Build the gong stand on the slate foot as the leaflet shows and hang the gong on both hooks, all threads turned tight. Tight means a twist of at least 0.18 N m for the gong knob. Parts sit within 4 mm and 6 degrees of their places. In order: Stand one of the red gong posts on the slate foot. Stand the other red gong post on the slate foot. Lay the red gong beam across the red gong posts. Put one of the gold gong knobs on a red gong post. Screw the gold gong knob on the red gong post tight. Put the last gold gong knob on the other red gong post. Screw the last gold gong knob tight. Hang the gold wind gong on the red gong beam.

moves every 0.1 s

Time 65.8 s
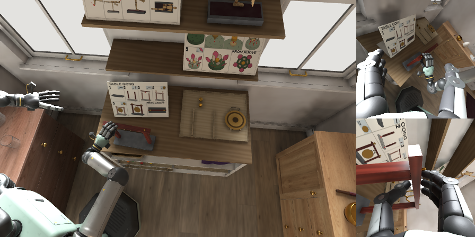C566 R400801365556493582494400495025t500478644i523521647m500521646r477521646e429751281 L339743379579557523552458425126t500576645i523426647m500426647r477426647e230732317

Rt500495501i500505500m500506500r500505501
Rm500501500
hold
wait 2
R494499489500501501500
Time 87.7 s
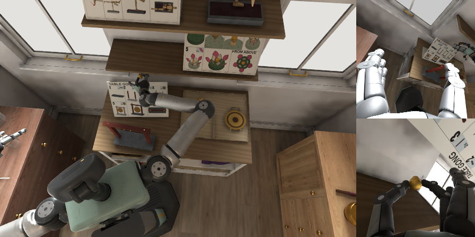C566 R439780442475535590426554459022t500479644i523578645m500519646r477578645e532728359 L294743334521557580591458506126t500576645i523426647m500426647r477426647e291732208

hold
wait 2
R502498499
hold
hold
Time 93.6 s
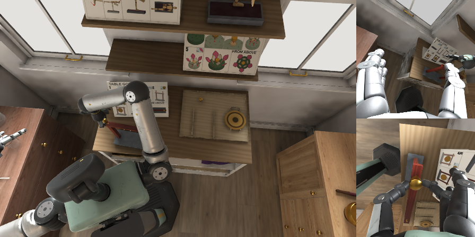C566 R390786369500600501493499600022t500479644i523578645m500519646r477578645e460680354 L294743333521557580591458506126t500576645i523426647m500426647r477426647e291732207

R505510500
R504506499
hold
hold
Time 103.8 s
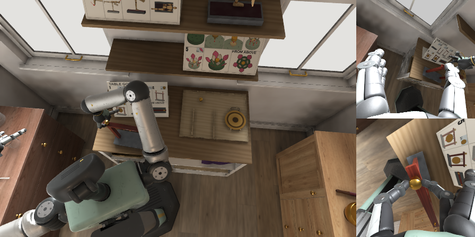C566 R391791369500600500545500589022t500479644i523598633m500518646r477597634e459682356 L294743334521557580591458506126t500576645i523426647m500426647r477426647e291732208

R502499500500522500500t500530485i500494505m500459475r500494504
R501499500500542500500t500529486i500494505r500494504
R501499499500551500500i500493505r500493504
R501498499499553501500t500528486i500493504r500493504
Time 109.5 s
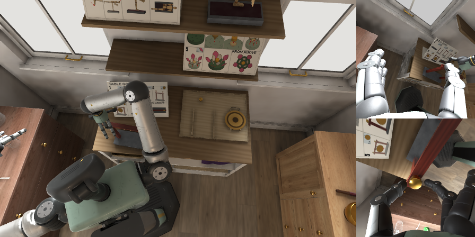C566 R391791369500600500549500413037t500472645i523602629m500527647r477601631e459682356 L294743333521557580591458506126t500576645i523426647m500426647r477426647e291732208

R502500500501447500500e499501501
R501499499501446500500
R501499499500447500500e500502502
R502499499500447500500
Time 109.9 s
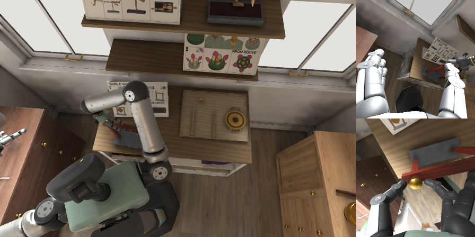C566 R391791369501600500597500475037t500472645i523602629m500527647r477601631e458682356 L294743334521557580591458506126t500576645i523426647m500426647r477426647e291732208

R502499500500448500500e500502501
R501499499500448500500
R501500499500447500500e499502502
R502499499501446500500
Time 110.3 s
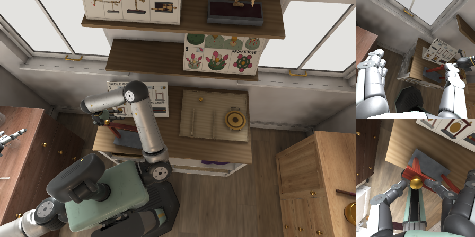C566 R391792369501600500586499551037t500472645i523602629m500527647r477601631e458682356 L294743334521557580591458506126t500576645i523426647m500426647r477426647e291732208

R502499500500447501500e500502502
R501499500500451500500t500501500m500498500r500502498
R502500500500469500500t500505500m500495500
Rt500508500m500495500
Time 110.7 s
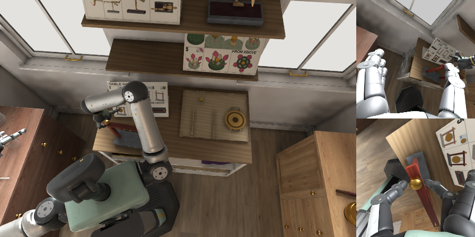C566 R392792369500600500544500590032t500474645i523602629m500524647r477600631e458681355 L294743334521557580591458506126t500576645i523426647m500426647r477426647e291732208

R502499499500498500500t500504500m500495500
Rt500504500m500495500
Rt500504500m500495500
Rt500501500m500498499
Rt500511496i500497502m500482493r500501499
Rt500522491i500494505m500467483r500498502
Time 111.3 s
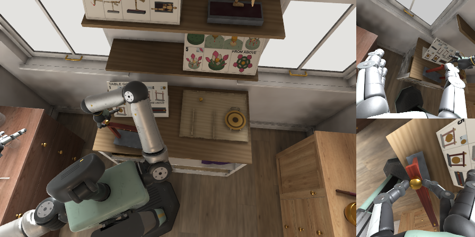C566 R392791369501600500544500590023t500478645i523600631m500519646r477600632e458681355 L294743334521557580591458506126t500576645i523426647m500426647r477426647e291732208

Rt500529486i500494505m500458475r500495504
R501499499500504501500t500528486i500494505r500493505
R501499499500522501500t500529485i500494505m500459475r500493505
R502499499500542500500t500528486i500493505r500493505
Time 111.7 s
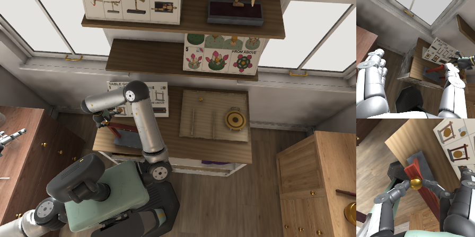C566 R391792369500600500563500577021t500480644i523594637m500519646r477592638e459682356 L294743334521557580591458506126t500576645i523426647m500426647r477426647e291732208

R502499500500551500500i500493504r500493504
R501499499500553500500i500493504r500493504
R501499499500554501500i500493504
R501499499500553501500i500493504r500494503e502511508
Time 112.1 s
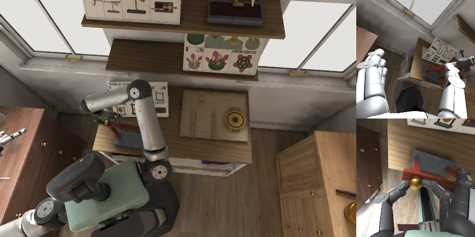C566 R391792369500600501600500509021t500480644i523585642m500519646r477585642e461687361 L294743334521557580591458506126t500576645i523426647m500426647r477426647e291732208

R502499499499552500500i500493504
R502499499499553500500
R501499500500553501500i500496501r500496502
R501499500500553501500e501509507
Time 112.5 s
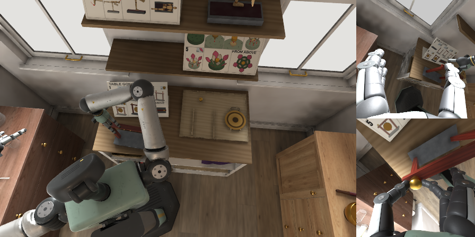C566 R391792369500600500576500435021t500480644i523578645m500519646r477580644e462692364 L294743334521557580591458506126t500576645i523426647m500426647r477426647e291732208

R502499499500554500500
R501499499500553500500
R501499499500553500500
R502499500500552501500e500507504
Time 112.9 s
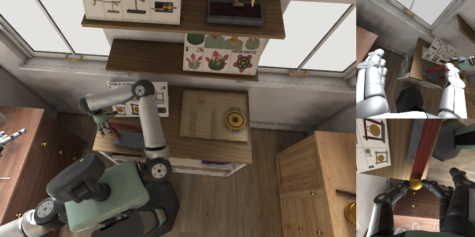C566 R391792369501600500507500400021t500480644i523578645m500519646r477578645e462697367 L294743334521557580591458506126t500576645i523426647m500426647r477426647e291732207

R502499500500553501500e499499499
R502499499500554500500
R502499498500553500500e498500499
R501499499500553501500e499497498
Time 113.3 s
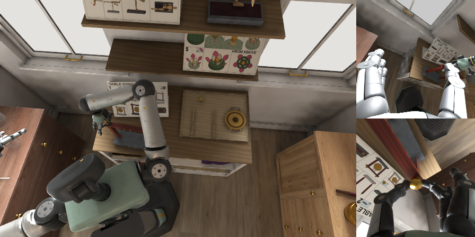C566 R391792369500600501433501426021t500480644i523578645m500519646r477578645e463697367 L294743334521557580591458506126t500576645i523426647m500426647r477426647e291732208

R501499500500553501500
R502499500499553500500e498500500
R502499499499552500500
R501499499500552500500e498498499
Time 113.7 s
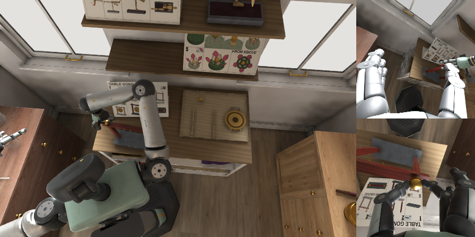C566 R391792369500600500400500496021t500480644i523578645m500519646r477578645e463697368 L294743334521557580591458506126t500576645i523426647m500426647r477426647e291732208

R501499499500554500500e498497498
R502499499500554500500
R502499499500553501500e502509505
R502499500500549501500
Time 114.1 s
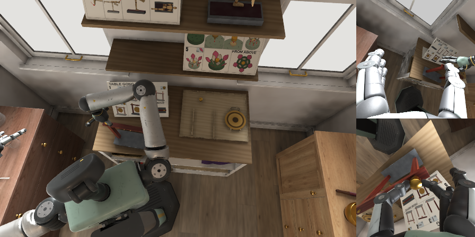C566 R391792369500600501427500568021t500480644i523578645m500519646r477578645e463698368 L294743334521557580591458506126t500576645i523426647m500426647r477426647e291732207

R502499500500531500500
hold
hold
hold
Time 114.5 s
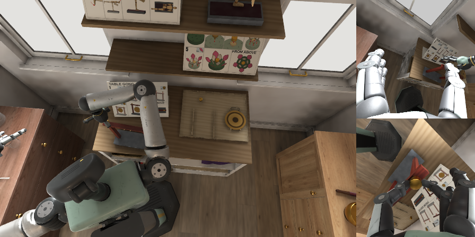C566 R391792369501600501441500581021t500480644i523578645m500519646r477578645e463700369 L294743334521557580591458506126t500576645i523426647m500426647r477426647e291732207

Rt500515494m500477490
Rt500500499m500499500
Rt500499500m500501500
hold
Rt500499500
Ri500502499m500501500r500502499
Rt500497500i500503499m500503500r500503499
Rt500497500m500504500
Rm500502500
Ri500511494m500501500r500511494
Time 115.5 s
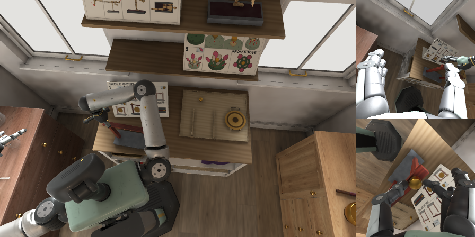C566 R391792369500600501441500580032t500475644i523581643m500524646r477581644e463700369 L294743334521557580591458506126t500576645i523426647m500426647r477426647e291732208

R501499499500488500500t500497500i500513492m500502500r500512493
R501499499500467500500i500513492r500511493e498493496
R502499499500453500500i500511493m500502500r500506495
R502499499500447500500i500508494r500505496e498489494
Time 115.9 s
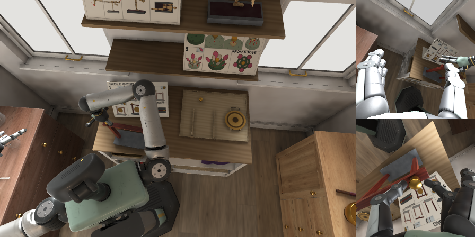C566 R391792369500600500413500549036t500472644i523596635m500526647r477594637e463698368 L294743334521557580591458506126t500576645i523426647m500426647r477426647e291732208

R502499499500447500500i500506495m500501500r500504496
R502499500501447500500i500503497r500506496
R501500499500447500500e496489492
R501499499500447500500
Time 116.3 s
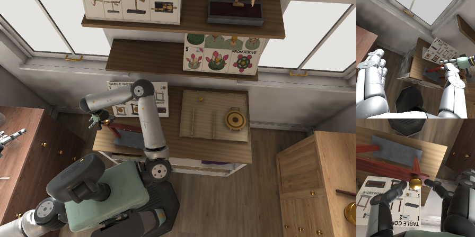C566 R391792369500600500404500472037t500472644i523598633m500527647r477596635e462693365 L294743334521557580591458506126t500576645i523426647m500426647r477426647e291732208

R502499500501447500500r500506495
R502499500501447500500e496489492
R502499499500447500500
R501499499500446500500r500501499
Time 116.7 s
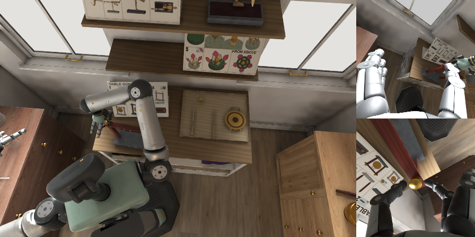C566 R391792369500600500453500412037t500472644i523599633m500527647r477602630e461688361 L294743334521557580591458506126t500576645i523426647m500426647r477426647e291732208

R501500499500447500500e494490490
R502499499500448500500
R502499499501447500500r500502498
R502499500501448500500r500502498
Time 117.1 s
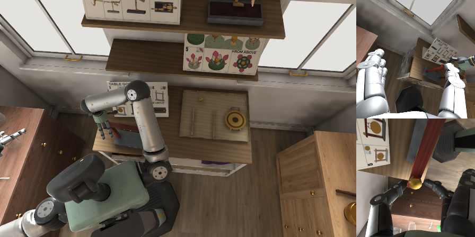C566 R392792369500600500531500405037t500472644i523599633m500527647r477601631e459683357 L294743334521557580591458506126t500576645i523426647m500426647r477426647e291732208

R501499500500447500500e496496496
R501500499500447500500e498500500
R501500499500448500500e499502502
R502499500500447500500e499501501
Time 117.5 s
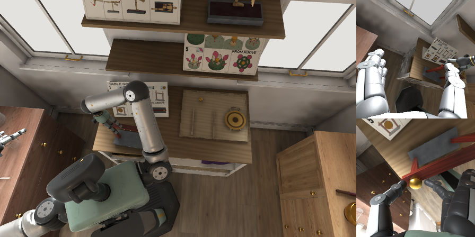C566 R391792369501600500590500456037t500472644i523599632m500527647r477601631e459682356 L294743334521557580591458506126t500576645i523426647m500426647r477426647e291732208

R502499500501448500500e499500500
R502499499501447500500e498500500
R501499499500447500500e498501500
R501499499500448500500e498501500
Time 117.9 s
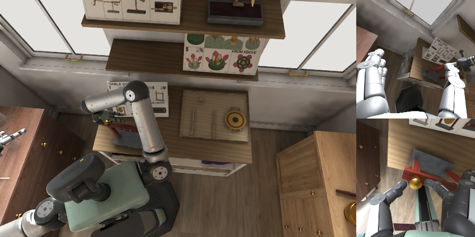C566 R391792369500600500594499533037t500472644i523599632m500527647r477601631e459682356 L294743333521557580591458506126t500576645i523426647m500426647r477426647e291732208

R502500499500447500500e498501500
R502499499500446500500e498500500
R502499500500459500500t500503500m500497500r500502498e500503502
R501499500500480501500t500506500m500493500
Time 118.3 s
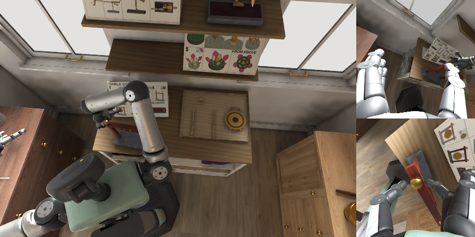C566 R392792369501600500548500588037t500472644i523599632m500526647r477601631e459682356 L294743334521557580591458506126t500576645i523426647m500426647r477426647e291732208

Rt500509500m500490500
Rt500504500m500495500
Rt500504501
Rt500509497i500502498m500484494r500501499
Rt500520492i500499500m500468484r500498501
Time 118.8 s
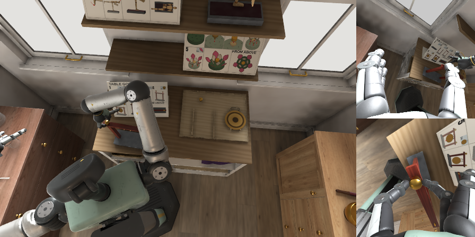C566 R391791369500600500544500590024t500478645i523599633m500520647r477600632e459683357 L294743334521557580591458506126t500576645i523426647m500426647r477426647e291732208

Rt500528486i500496503m500457474r500495504
R502500499500512500500i500495504r500494504
R502499499500533500500t500528486i500496503m500458475r500496503
R502499499500547500500r500497502
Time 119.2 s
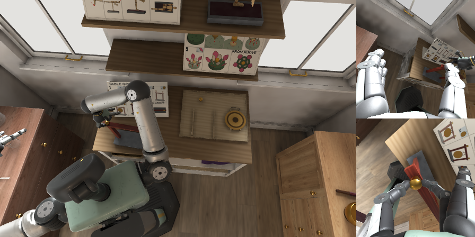C566 R391792369500600500563500578021t500480644i523591638m500519646r477590639e460684358 L294743334521557580591458506126t500576645i523426647m500426647r477426647e291732208

R501499500500553500500i500498501
R501499500500553500500
R501499499500553500500i500498501r500501499e501510508
R502499499500553501500i500496503
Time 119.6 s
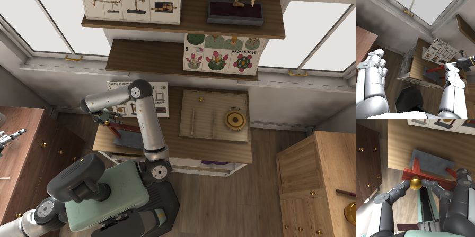C566 R391792369501600500600499509021t500480644i523589640m500519646r477586642e461689362 L294743334521557580591458506126t500576645i523426647m500426647r477426647e291732208

R502499499500553501500i500495503
R501499499499553500500
R501499500499553500500i500500499e499510506
R501499500500553500500i500499500
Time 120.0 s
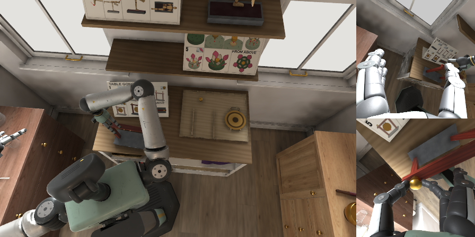C566 R391792369500600500576500435021t500480644i523584643m500519646r477584643e462694366 L294743334521557580591458506126t500576645i523426647m500426647r477426647e291732208

R502499499500552500500i500498501
R502499499500553501500i500495502e500509505
R501499499500553501500e499499500
R501499499500553500500
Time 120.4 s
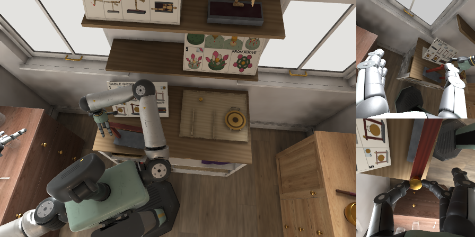C566 R391792369500600500507500400021t500480644i523580644m500519646r477584643e463697367 L294743334521557580591458506126t500576645i523426647m500426647r477426647e291732207

R502499499500553500500i500497501e498501500
R502499499500553501500e499499498
R502499499500553500500e499501500
R502499499499553500500e498498499
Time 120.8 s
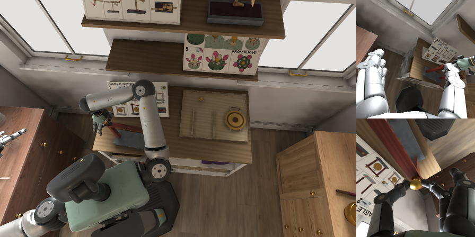C566 R392792369501600501433501426021t500480644i523578645m500519646r477584643e463697367 L294743334521557580591458506126t500576645i523426647m500426647r477426647e291732208

R501499500499553501500
R501499500500552501500e499501500
R502499499500553500500e497498498
R502499499500553500500
